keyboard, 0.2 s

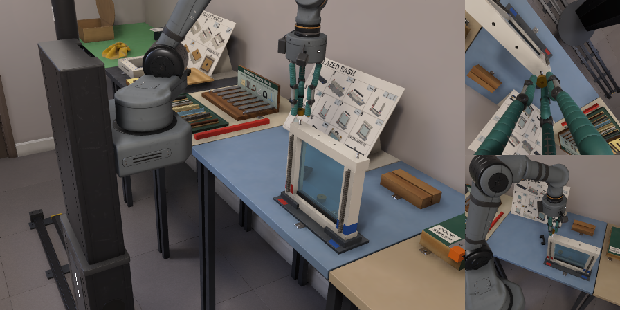R 188 486 1227, 0 100 0, -87 -1 -49, 25. Base. Camera 769, 1 45 89, 100 -1 0

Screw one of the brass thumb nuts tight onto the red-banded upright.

> f1 s4 x25
